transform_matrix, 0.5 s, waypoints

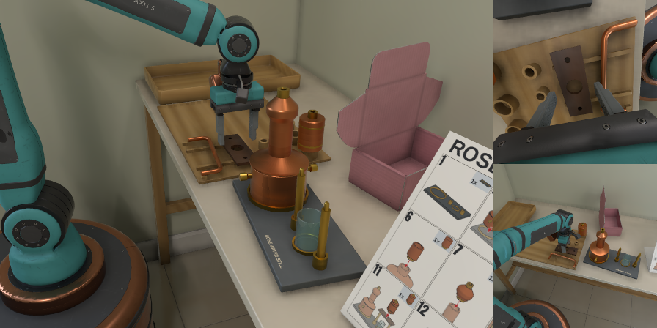R 533 -56 53, 1 0 -100, -99 -14 -1, 66. Camera 324 -1004 531, 21 84 -49, 97 -23 2
matrix: 0.137 -0.991 0.006 0.533 -0.991 -0.137 0.000 -0.056 0.001 -0.006 -1.000 0.053; gripper: 0.066

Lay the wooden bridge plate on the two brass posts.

matrix: 0.136 -0.991 0.004 0.535 -0.991 -0.136 -0.001 -0.056 0.002 -0.004 -1.000 0.025
